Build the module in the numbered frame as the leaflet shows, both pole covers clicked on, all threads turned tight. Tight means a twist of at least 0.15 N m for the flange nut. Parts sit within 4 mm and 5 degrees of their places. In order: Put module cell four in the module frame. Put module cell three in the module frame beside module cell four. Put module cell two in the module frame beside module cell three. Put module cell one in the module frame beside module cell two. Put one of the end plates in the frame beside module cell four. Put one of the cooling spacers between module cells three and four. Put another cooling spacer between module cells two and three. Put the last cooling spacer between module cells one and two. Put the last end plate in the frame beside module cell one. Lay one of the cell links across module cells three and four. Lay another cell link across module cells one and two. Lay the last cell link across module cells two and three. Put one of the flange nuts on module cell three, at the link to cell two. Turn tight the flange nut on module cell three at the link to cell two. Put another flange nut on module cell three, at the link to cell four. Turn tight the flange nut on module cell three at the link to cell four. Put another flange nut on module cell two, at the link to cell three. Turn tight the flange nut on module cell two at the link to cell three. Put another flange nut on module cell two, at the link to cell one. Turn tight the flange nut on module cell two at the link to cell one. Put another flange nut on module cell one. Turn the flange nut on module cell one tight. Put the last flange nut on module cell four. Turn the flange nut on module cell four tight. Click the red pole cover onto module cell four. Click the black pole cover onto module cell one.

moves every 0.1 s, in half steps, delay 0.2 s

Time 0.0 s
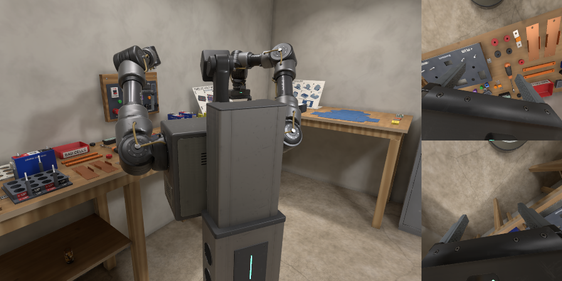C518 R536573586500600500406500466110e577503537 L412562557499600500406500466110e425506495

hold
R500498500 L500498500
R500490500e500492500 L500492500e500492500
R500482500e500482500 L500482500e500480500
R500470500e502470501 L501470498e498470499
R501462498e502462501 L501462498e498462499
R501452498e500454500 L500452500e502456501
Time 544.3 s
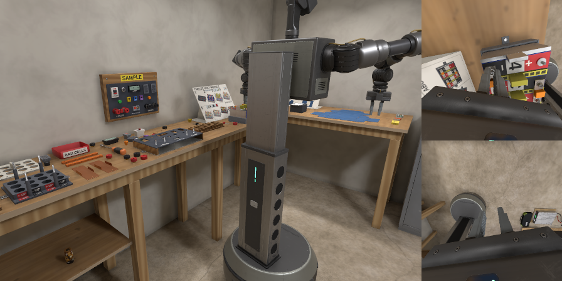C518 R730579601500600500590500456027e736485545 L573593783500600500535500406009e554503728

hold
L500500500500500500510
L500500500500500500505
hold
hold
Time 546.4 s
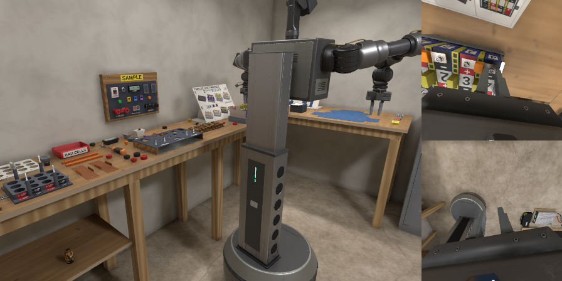C518 R730579601500600500590500456027e736485545 L573591783500600500537500593014e553505728

L500500500500364500500e499500502
L501508498498364499500e503506499
L501514498498364499500e504506501
L500512500500366500500e502508501
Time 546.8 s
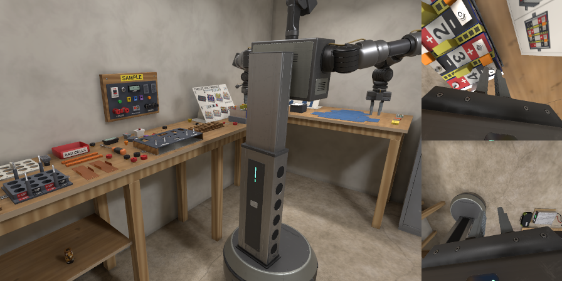C518 R730579601500600500590500456027e736485545 L573591783500600500461500592014e553506728

L500504500499370502500e505502498
L500500500500394500500
L501498498500426500486
L498498499500462500500
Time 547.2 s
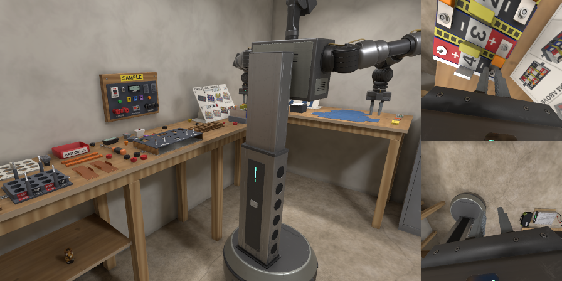C518 R730579601500600500590500456027e736485545 L573593783500600500406500533014e554507728

hold
L500500500500498500500
L500500500500508500500
L500500500500546500500e499486502
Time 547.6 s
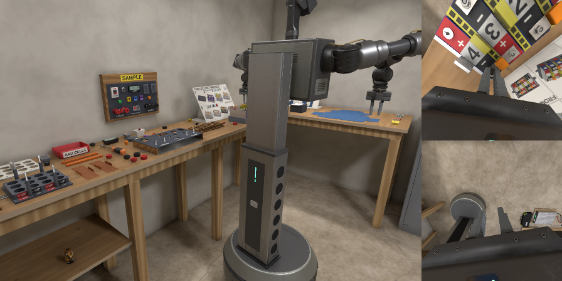C518 R730579601500600500590500456027e736485545 L573593783500600500401500517009e554508728

L500500500500590500500
L500500500500618500500
L500500500500626500500
L500500500500626500500
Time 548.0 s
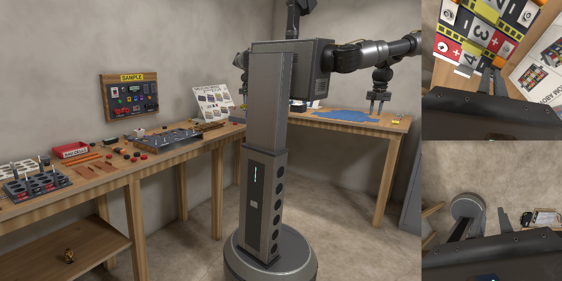C518 R730579600500600500590500456027e736485545 L573593783500600500420500561009e554505728

L500500500500628500500
L500502500500626500500e503494499
L500502500500628500500
L500502500500626500500e501502498
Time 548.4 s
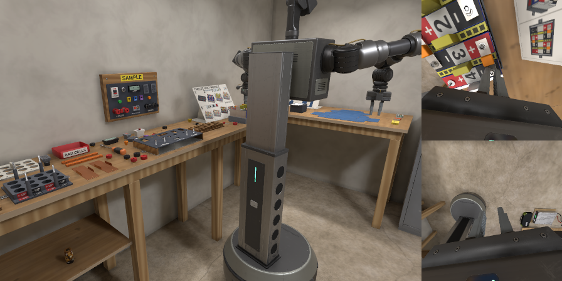C518 R730579600500600500590500456027e736485545 L573593783500600500492500600009e554503728

L500502500501626498500
L500502500501626498500e494506498
L500502500500626500500
L500502500500626500500e503506499
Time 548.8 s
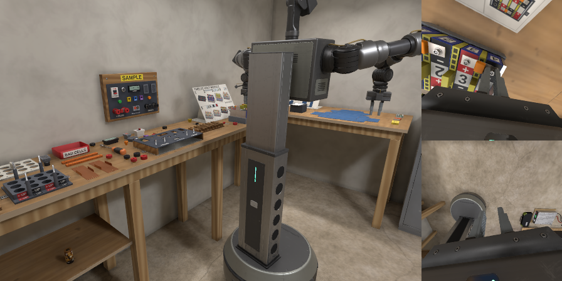C518 R730579601500600500590500456027e736485545 L573593783500600500576500565009e554502728

L500502500500626500500
L500502500501628498500e495506502
L500502500501626498500
L500502500500626500500e501504498
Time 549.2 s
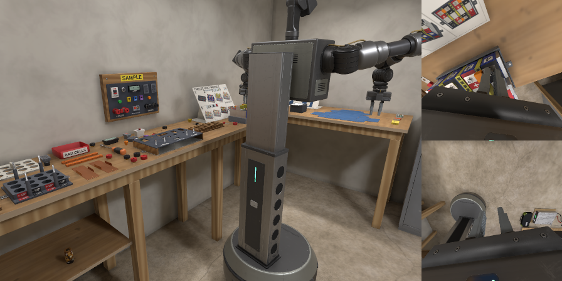C518 R730579600500600500590500456027e736485545 L573593783500600500599500488009e554502728

L500502500500628500500
L500502500500628500500e501504498
L500502500500620500500
L500502500500580500500
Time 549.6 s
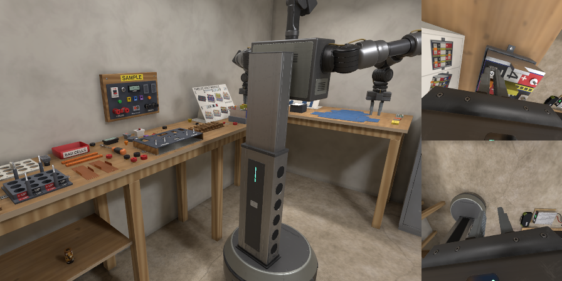C518 R730579600500600500590500456027e736485545 L573593783500600500557500418009e554502728

hold
hold
L500502500500500500500
hold
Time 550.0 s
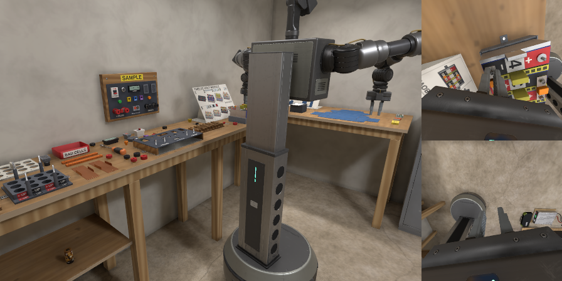C518 R730579600500600500590500456027e736485545 L573593783500600500535500406009e554502728

L500502500500500500510
L500502500500500500505
hold
L500500500
L500496500500472500500
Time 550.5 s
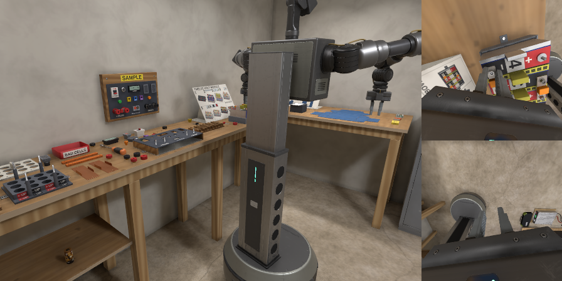C518 R730579601500600500590500456027e736485545 L573593783500600500534500406014e554502728

L500492500500424500500
L498490499500384500500
L498490499500368500500
L500492500500366500500
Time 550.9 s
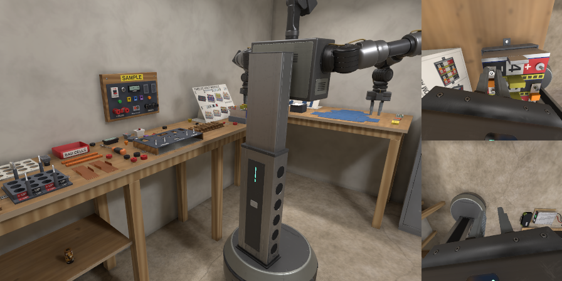C518 R730579600500600500590500456027e736485545 L573592783500600500569500428014e554503728

L501494498500364500500
L501498498500366500500e499506502
L501498498500364500500
L500500500498366499500e506500500
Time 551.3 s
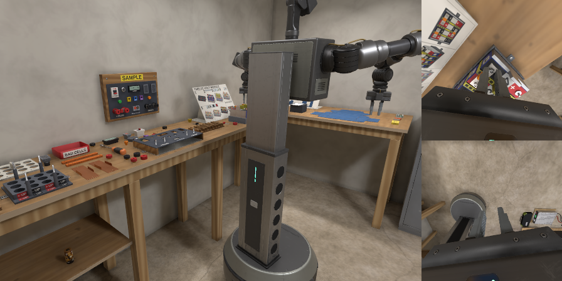C518 R730579601500600500590500456027e736485545 L573591783500600500600500508014e553506728

L500500500498366499500
L500500500500366500500e499496502
L500500500499364502500
L501498498500366500500e497496501
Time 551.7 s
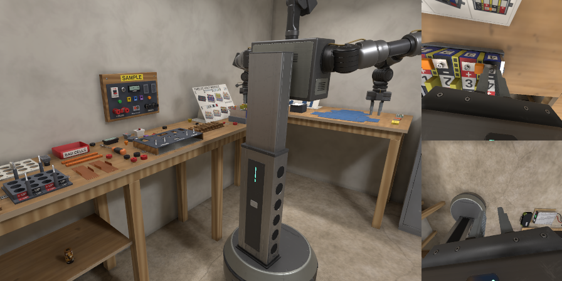C518 R730579601500600500590500456027e736485545 L573591783500600500556500583014e554506728

L501500498500366500500e497498501
L498504499500364500500
L500512500500366500500e502510501
L500514500500364500500e502508501
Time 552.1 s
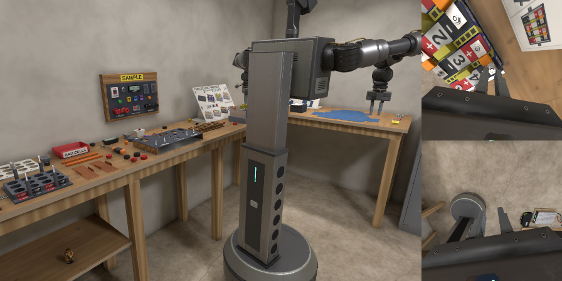C518 R730579600500600500590500456027e737485545 L573591783500600500461500592014e554506728

L500510500498366499500e503504499
L500502500498380499500e504502500
L501498498500410500500
L501498498499444502486
